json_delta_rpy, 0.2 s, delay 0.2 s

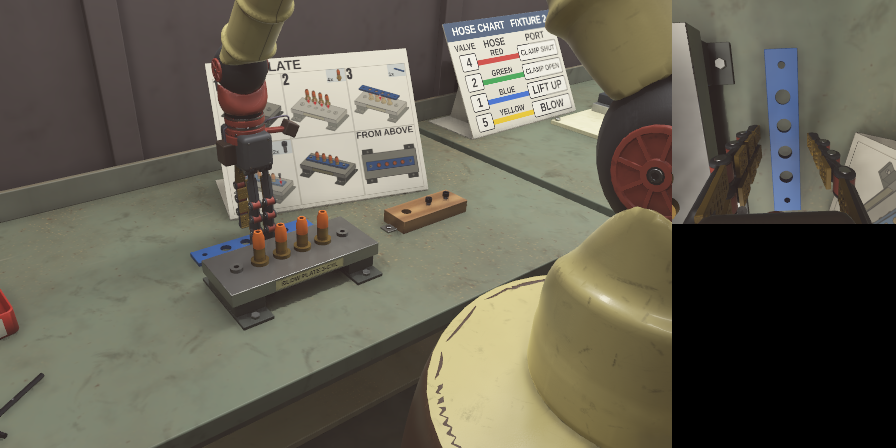R 668 -247 898, 0 0 -100, 94 -35 0, 58. Base. Camera 34 384 1392, 51 -71 -49, -81 -58 0

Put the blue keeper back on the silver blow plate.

{"arm": {"position": {"x": 0.3, "y": -0.2, "z": -7.5}}}
